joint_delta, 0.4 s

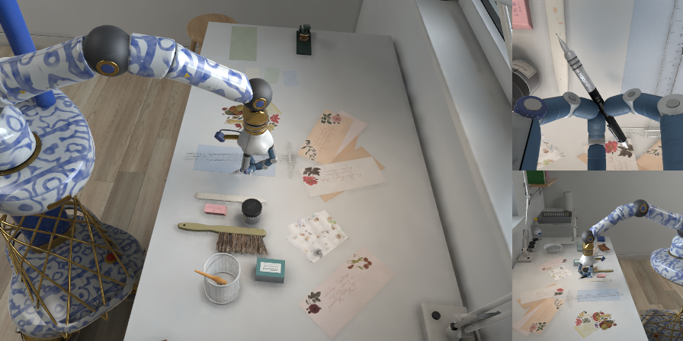R joints -47 61 13 61 -15 58 -46, 427 491 73, 3 1 -100, -30 95 0, 5, tips 0 -8 132, 13 8 132, -7 3 132. Torso joints 520. Camera 973 -37 939, -47 46 -75, 66 75 5

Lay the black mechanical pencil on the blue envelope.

R447462455579559462761495t500503498i496497497m504499497
